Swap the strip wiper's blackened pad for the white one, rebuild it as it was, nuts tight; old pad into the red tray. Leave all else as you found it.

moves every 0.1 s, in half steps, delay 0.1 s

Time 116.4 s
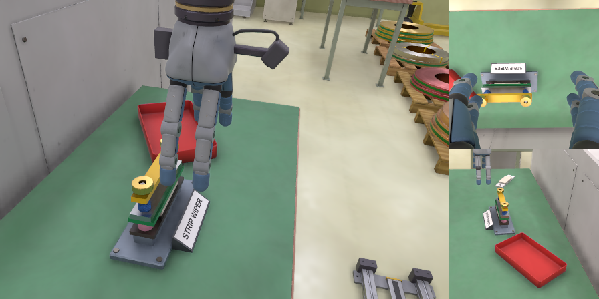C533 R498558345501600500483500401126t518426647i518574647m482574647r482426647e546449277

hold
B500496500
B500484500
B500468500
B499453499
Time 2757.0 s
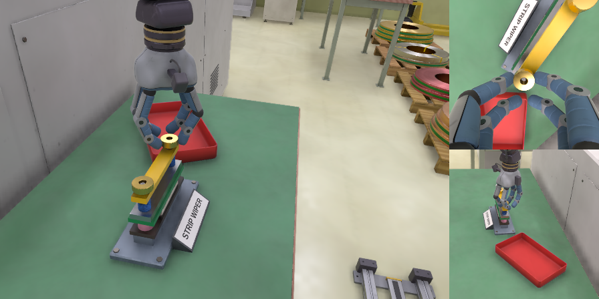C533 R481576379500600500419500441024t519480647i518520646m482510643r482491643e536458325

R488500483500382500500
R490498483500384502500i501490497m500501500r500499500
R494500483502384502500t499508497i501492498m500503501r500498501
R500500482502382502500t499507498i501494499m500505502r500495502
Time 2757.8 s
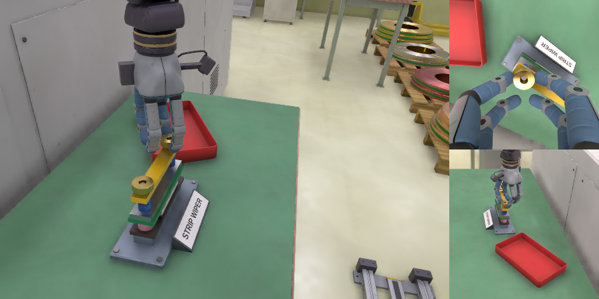C533 R479576374500600500552500415025t519480647i518521647m482515645r482487645e536457322

R502500498500492500500t499509497i502491498m500497499r500503499
Rt499513495i502487496m500492497r500508497
Rt499514495i502486496m500491497r500509497
Rt499513496i502487496r500506498
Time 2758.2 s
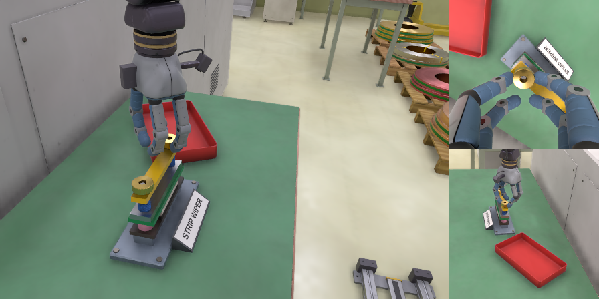C533 R480576373500600500559500419024t519480647i518520646m482512644r482490643e536457322

R500500498500506500500t500506498i501493498m500499500r500500501
R500500500500510500500t500499500i500500501m500505502r500495502
R498500502500522500500i500501500
R496500504500536500500t500499500i500501500m500505501r500495501
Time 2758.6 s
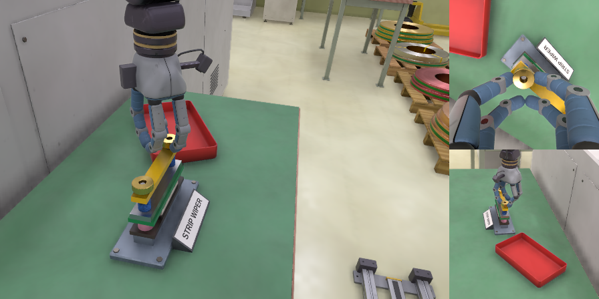C533 R480576373500600500556500417025t519479647i518520647m482509643r482492643e536457322

R497500508498560500500i500501499m500504500
R497500512498588500500t500499500i500501500m500503500r500497500
R500500516498608500500t500496499i500505499m500506500r500494500
R500500516500616498500t500493499i500508500m500511501r500487501
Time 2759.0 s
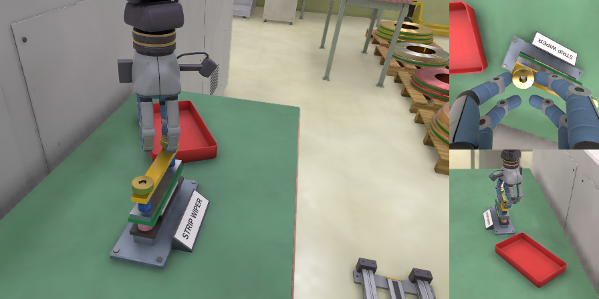C533 R479576375500600500510500400029t519477647i518522646m482515644r482487644e535458324

R504500518500616498500i500506500m500511502r500487502
R508500517500616500500t500497500i500503501r500490502
R512500515498616500500t500501500m500505501r500494501
R513500511498616500500t500501500r500497501
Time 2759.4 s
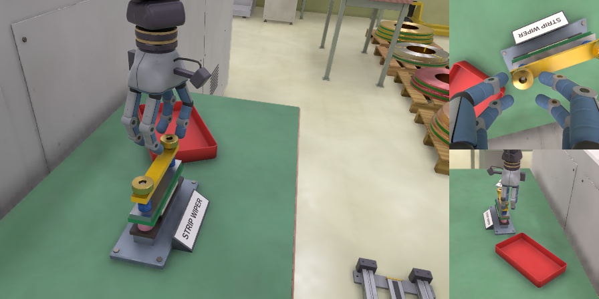C533 R480576379500600500434500425042t519471646i518529647m482526646r482474646e536458325

R515502508500616500500m500502501
R517500506500616500500
R518500502498616500500
R518500498498616500500
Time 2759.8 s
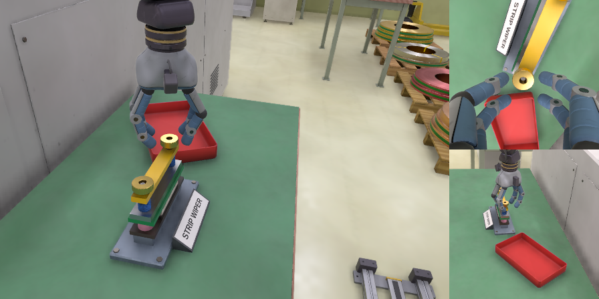C533 R483576380500600500400500496041t519472646i518529647m482528647r482472647e537458326

R517500494500616500500
R515500492500616498500
R513500488498616500500
R509500487498616500500
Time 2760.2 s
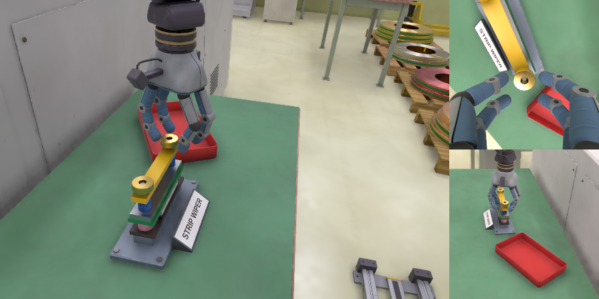C533 R486576379500600500428500570041t519472646i518528647m482528647r482472647e539456324

R508500483498616500500
R504500481500616498500
R500500482500616500500
R496500482500616500500
